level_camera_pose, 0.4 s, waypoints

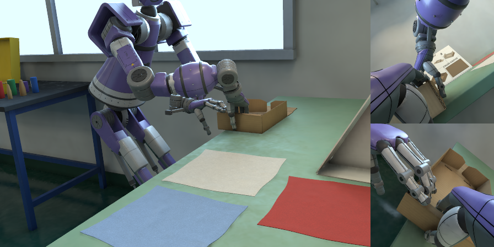R 149 410 1399, -6 99 -11, 50 13 86, 6, tips 16 41 123, 21 64 124, 4 61 124, -13 62 121. L 83 408 1465, 52 68 -52, -49 74 47, 96, tips 15 12 123, 21 -117 119, 4 -106 125, -13 -107 121. Base. Camera 1228, -2 27 96, 100 8 0
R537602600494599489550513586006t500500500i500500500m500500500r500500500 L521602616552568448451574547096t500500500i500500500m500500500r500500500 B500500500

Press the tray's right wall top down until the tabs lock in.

R537605599492599488550514585000t500507498i500501500m500493497 L522607617550573453448569551093t500501500i499544510r500499499
